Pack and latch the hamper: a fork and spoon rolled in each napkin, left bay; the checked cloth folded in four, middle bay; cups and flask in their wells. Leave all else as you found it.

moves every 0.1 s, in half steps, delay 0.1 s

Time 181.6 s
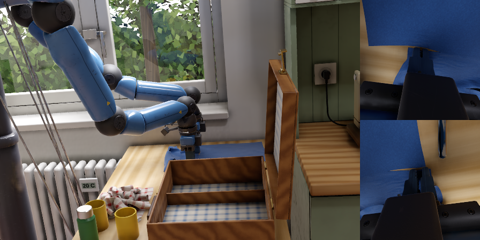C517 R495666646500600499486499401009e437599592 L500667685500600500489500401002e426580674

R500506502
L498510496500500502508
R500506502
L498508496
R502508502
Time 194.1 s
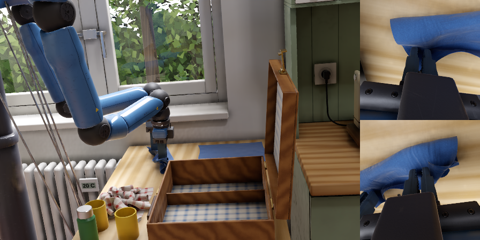C517 R468658655495599511489510401009e425603584 L459660689494600500489500401010e385602670

R472508498500500494500 L470508501500498496500
R470508499500500494500 L470508502500500496500
R470510499500500496500 L470508502500500496500
R472512498500500496500 L472506502500500496500
R480510500 L478504502500500496500
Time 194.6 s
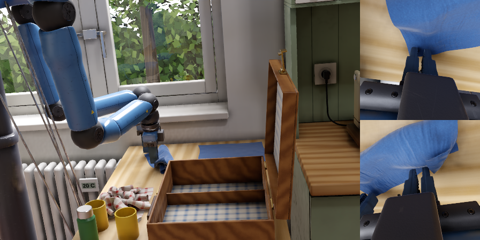C517 R460661655500599510490510401009e420604580 L450662689498600500490500401010e375604668

R486506499 L486504501
hold
L498502500
hold
R500500500
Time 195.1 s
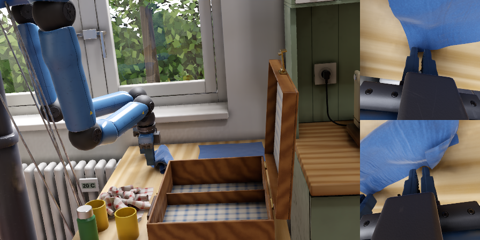C517 R457662655500599510490510401009e419604579 L448663689500600500489500401010e371604667

R500498500500500498540 L500496500
R500488498500496498540 L502478502
R500474498500490498540 L511460507500500498500
R500466498502480498540 L535454511
R502466500502474496540 L561460513500500496500
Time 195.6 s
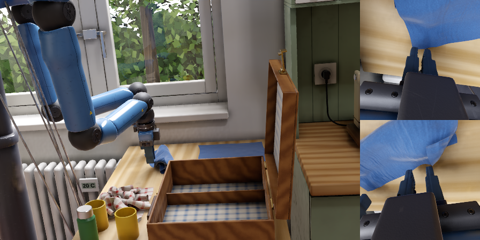C517 R457658655501599510495510401029e419604578 L450657690500600500490500401010e372604668

R506474501500472496534 L583472511500500496500
R508482503498474498500 L593486508500500496500
R510490503498472498500 L595492506500500494500
R510494503500470496500 L589496505500500494500
R508496505500468496500 L572496502500500494500
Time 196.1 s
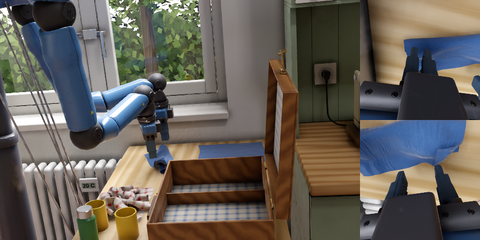C517 R459653655501599510522510403049e419604580 L473652693504600499490500401010e391600672

R506496505500466496500 L558498499500500494500
R506496505500464496500 L548498498500500494500
R509498507500464496500 L544498498
R511498509500464496500 L538500499500500496500
R509500507500466496500 L534502499
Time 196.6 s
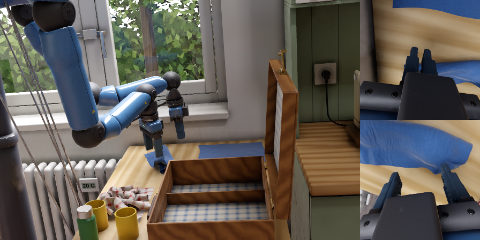C517 R462652657502599511553508416070e421603582 L488652692508600499490500401010e404595675

R509500507500466496500 L530500498500500496500
R509498507500466496500 L526500498
R509498509500464496500 L520500498
R511500509500464496500 L516500501
R511500507500466496500 L514500501
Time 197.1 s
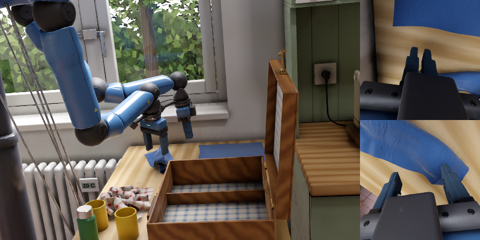C517 R464652659502599511579505438070e422603584 L495652692511599499490500401010e411592676

R511500507498466496500 L512502501
R511500509498464496500 L512502499
R511500509500464496500 L510502499
R511502509500466496500 L508504501
R513502509500466496500 L506504501
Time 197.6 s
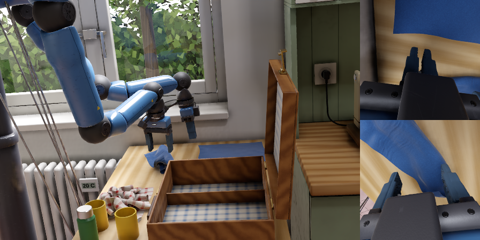C517 R467653662502599510595502468070e425602587 L499653692510599499490500401010e414590676

R513502509500464496500 L506502500
R511504511500464496500 L508502499
R509508509500466496500 L508502499
R509510509500468494500 L506502500
R507510507500474494500
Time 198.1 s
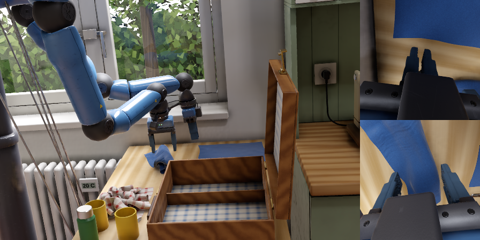C517 R470654664502599510600498501070e427601590 L501654692510599499490500401010e416588676

R502508506500484496500 L502500500
R500504502500492498500
hold
hold
hold
R500502500
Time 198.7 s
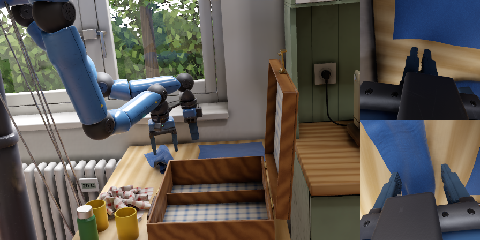C517 R471656665503599510599495512070e427601591 L501654692511599499490500401010e417588677

R500506500
R500510502
R500512502
R498510500498500500500
R498510500
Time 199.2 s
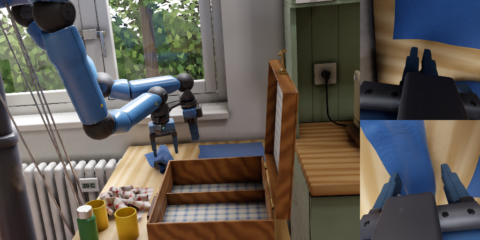C517 R471658665503599510599495512070e427601591 L501654692511599499490500401010e417588677

R500510502
R500510500
R500510500
R500512500
R500510502500500502500
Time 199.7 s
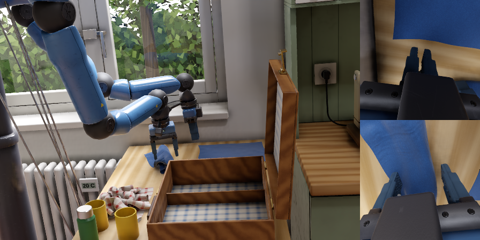C517 R471661666503599509599496512070e428601592 L501654692511599499490500401010e417588677

R498510502
R500510502
R500510500498500500500
R500510500
R498510502
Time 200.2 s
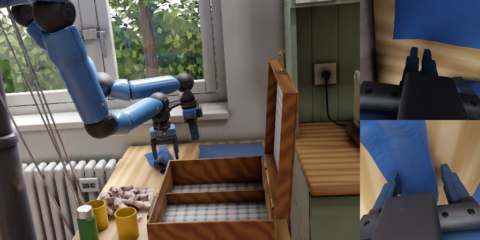C517 R471664666502600508599497512070e428600593 L501654692511599499490500401010e417588677

R498508502
hold
hold
R500498500500500500492
hold
hold
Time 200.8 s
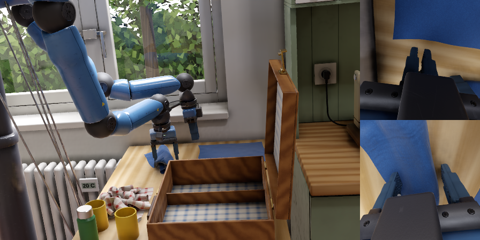C517 R471665666502600508599497512070e428600593 L501654692511599499490500401010e417588677

R500500498500500500492
R500500498500500500492
R500500500500500500492
R500500500500500500492
R500500500500500500492
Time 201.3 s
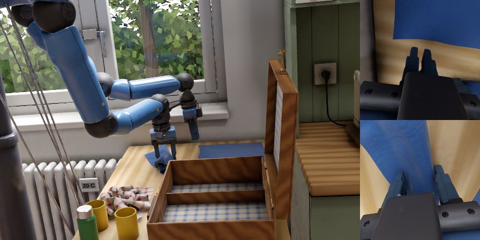C517 R471666666502600508599497512046e428600593 L501654692511599499490500401010e417588677

R500500500500500500492
R500498500500500500492
R500498500500500500492
R500500500500500500492
R500500500500500500492
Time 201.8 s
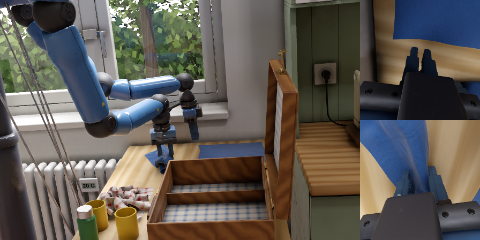C517 R471665666502600508599497512027e428600593 L501654692511599499490500401010e417588677

R500500500500500500492
R498500500500500500492
R498500500500500500492
R500500498500500500494
R500500498500500500495
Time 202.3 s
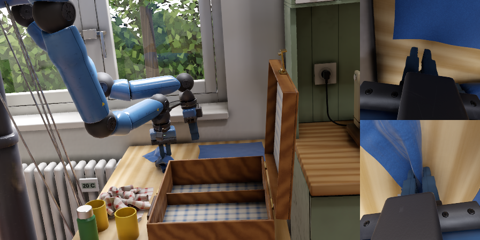C517 R471665666502600508599497512012e428600593 L501654692511599499490500401010e417588677

hold
R500500500500500500496
hold
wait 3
R500498500
R500484500
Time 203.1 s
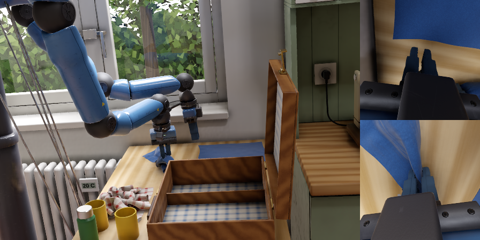C517 R471665666502600508599497512011e428600593 L501654692511599499490500401010e417588677

R500466498500500498500
R500444496500500498495
R500430494502502498500
R503426488504510498500
R506428479506518498500
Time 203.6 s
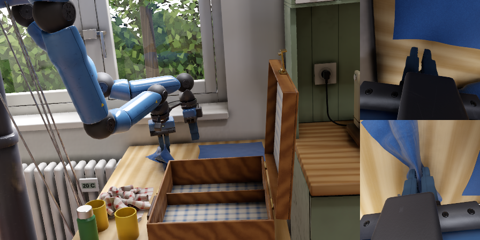C517 R471654665504600509599495511010e427601592 L501654692511599499490500401010e417588677

R510438473506524500500
R512448471506528500500
R513458469506530500500
R513466467506530500500
R515472463504528500500
